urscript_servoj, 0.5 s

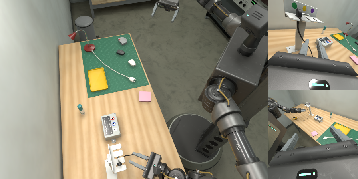R joints 92 36 -53 95 -64 39 -105, 512 -68 407, -14 91 -39, 98 17 4, 110. L joints 81 134 -132 126 31 7 -108, 263 622 147, 98 13 -18, 15 -99 8, 30. Torso joints 714. Camera 141 800 1013, 31 -48 -82, -84 -55 0
servoj([1.6045, 0.6256, -0.9278, 1.6661, -1.1099, 0.6771, -1.8378]) # right
rq_move(0) # right
servoj([1.4160, 2.3398, -2.3004, 2.1937, 0.5476, 0.1236, -1.8785]) # left
rq_move(186) # left
set_torso([0.714])

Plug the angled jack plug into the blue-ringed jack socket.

servoj([1.6076, 0.6242, -0.9287, 1.6626, -1.1111, 0.6784, -1.8383]) # right
servoj([1.4759, 2.4697, -2.2979, 2.0330, 0.6465, 0.3807, -1.8461]) # left
set_torso([0.712])
